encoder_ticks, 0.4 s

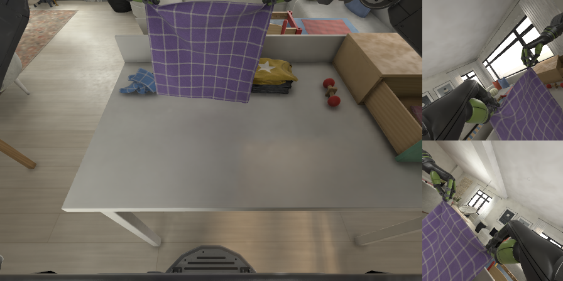R joints 85 49 -62 97 70 -39 17, 621 -134 1202, 53 37 -76, 62 44 65, 0, tips 14 44 124, 22 49 125, 6 50 125, -13 47 122, -28 49 109. L joints 74 42 -43 85 93 -49 -13, 622 136 1199, 39 -51 -76, -55 54 -64, 0, tips 13 -48 122, 23 -52 126, 3 -50 127, -12 -47 122, -28 -49 109. Torso joints 417. Base. Head 0 54. Camera 97 0 1377, 59 0 -81, 0 -100 0
3014,2604,1342,3152,2850,1607,2245,0,14,44,124,22,49,125,6,50,125,-13,47,122,-28,49,109,2890,2524,1560,3020,3104,1489,1897,0,13,-48,122,23,-52,126,3,-50,127,-12,-47,122,-28,-49,109,417,0,0,2048,2048,2662

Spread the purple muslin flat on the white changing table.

3014,2604,1342,3151,2852,1607,2243,0,21,85,97,17,23,111,5,37,118,-13,47,122,-28,49,109,2891,2525,1560,3020,3104,1488,1897,0,22,-84,98,17,-24,111,6,-34,117,-12,-47,122,-28,-49,109,417,0,0,2048,2048,2662
